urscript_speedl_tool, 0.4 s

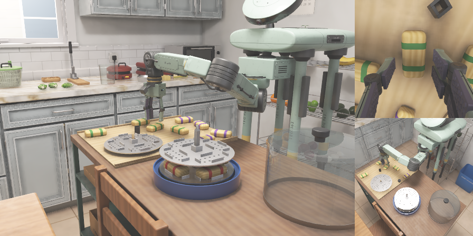R -96 346 1328, 0 100 0, -81 0 58, 54. Base. Camera 417, 0 26 97, 100 0 0

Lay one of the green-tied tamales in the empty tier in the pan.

speedl(in_tool([-0.001, 0.001, 0.079, 0.00, 0.00, 0.00]), a=5)
rq_move(141)
set_base([0.000, 0.000, 0.000])
